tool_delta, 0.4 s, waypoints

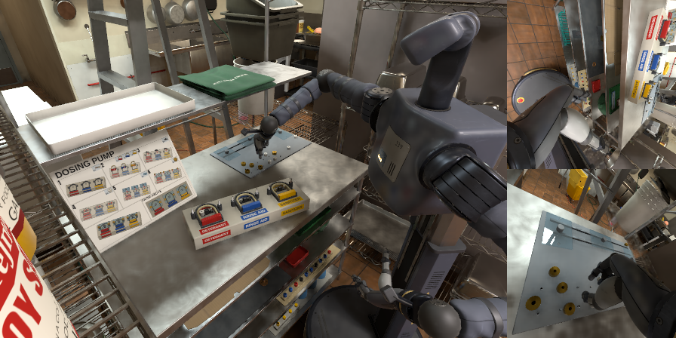R 17 712 1194, 0 100 0, -26 0 97, 13, tips 15 27 125, 16 67 126, 6 43 74, -10 40 66, -21 39 59. L 309 669 513, 8 5 100, 51 -86 0, 96, tips 15 12 123, 21 -106 124, 4 -106 125, -13 -107 122, -28 -104 102. Base. Camera 771, -1 56 83, 100 1 0

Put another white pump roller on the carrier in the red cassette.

R451557507500500502501t500500500i500500500m500500500r500500500l500500500 L500500500 B500500500
